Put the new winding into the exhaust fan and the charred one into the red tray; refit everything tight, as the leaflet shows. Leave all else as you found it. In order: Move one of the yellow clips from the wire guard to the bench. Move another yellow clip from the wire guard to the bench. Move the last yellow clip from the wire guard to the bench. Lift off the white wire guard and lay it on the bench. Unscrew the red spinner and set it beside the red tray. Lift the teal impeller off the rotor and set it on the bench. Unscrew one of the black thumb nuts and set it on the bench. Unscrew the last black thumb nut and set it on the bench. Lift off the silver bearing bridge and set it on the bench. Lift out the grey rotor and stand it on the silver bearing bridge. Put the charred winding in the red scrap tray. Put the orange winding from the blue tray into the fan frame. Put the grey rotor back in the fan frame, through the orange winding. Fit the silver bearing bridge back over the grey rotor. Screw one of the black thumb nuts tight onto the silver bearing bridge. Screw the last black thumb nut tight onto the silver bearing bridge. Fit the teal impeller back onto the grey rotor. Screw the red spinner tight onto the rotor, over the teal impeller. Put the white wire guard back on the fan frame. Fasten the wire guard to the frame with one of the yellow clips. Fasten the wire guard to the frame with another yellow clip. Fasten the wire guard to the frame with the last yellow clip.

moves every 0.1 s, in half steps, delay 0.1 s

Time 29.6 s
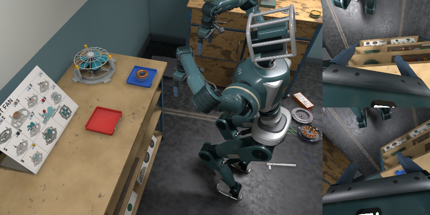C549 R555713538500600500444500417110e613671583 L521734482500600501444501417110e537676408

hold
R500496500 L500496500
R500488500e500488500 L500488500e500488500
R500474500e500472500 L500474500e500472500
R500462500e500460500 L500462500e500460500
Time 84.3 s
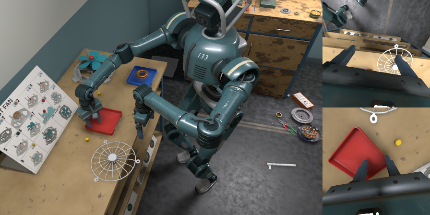C549 R409756450499600500427500432047e449701514 L475735425500600500460500408110e531679374

B503494421
B503495426
B503495432
B503496439
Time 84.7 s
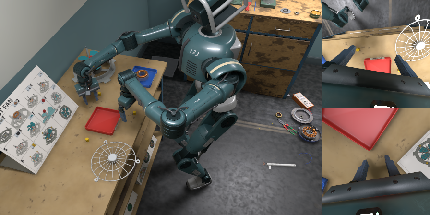C549 R401756487500600500413500450047e454701541 L459735447500600500440500420110e502679385

B503496448
B502497458
B501497470
B500499482
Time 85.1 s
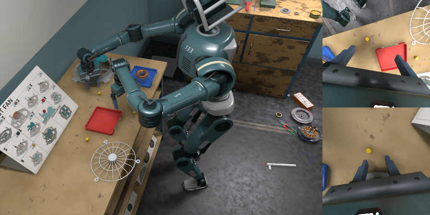C549 R400756513500600500407500464047e461701557 L451735464500600500428500430110e483679396

hold
hold
hold
hold
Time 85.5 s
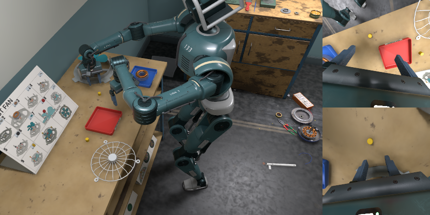C549 R400756518500600500405500467047e463701560 L450735468500600500426500433110e480679399

hold
hold
hold
R500506500 L500506500
R500516500e500516500 L500514500e500514500
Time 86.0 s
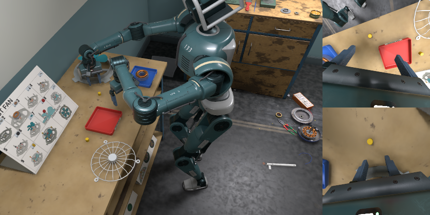C549 R400756518500600500405500467047e463701560 L450735468500600500426500433110e480679399

R500522500e500524500 L500522500e500522500
R500516500e500520500 L500518500e500520500
Re500506500
hold
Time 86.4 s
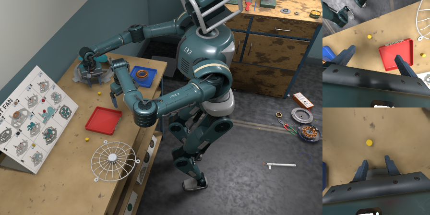C549 R400759518500600500405500467047e463704560 L450739468500600500426500433110e480683399

hold
hold
R497480512500516500494 L479498536510498510460
R496458523500532500500 L455494573521496519460
R492444530500540500500 L444492592525494524460
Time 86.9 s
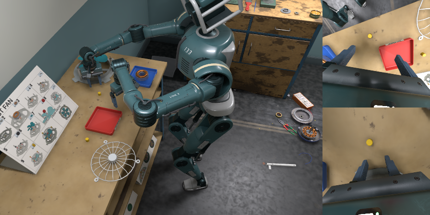C549 R400758519500600500404500471043e463704561 L449739470498600503427500432107e480683400

R492448530500540500500 L444492592526494527460
R493452533500542500500 L447492592526496527460
R492460537500540500500 L447492592526496527460
R491466543500540500500 L445490591526494527460
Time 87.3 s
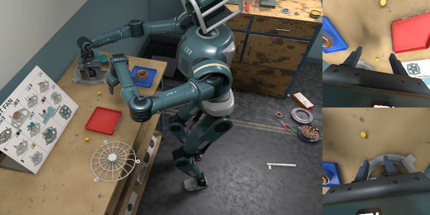C549 R399747525499600500400499500041e462699565 L437737489480596520429500430071e475686408

R489470547500540500500 L445490591526494527460
R489476551501540498500 L445490591526496527460
R487482555501540498500 L445488591525496528460
R487484557500540500500 L446488589525494528465
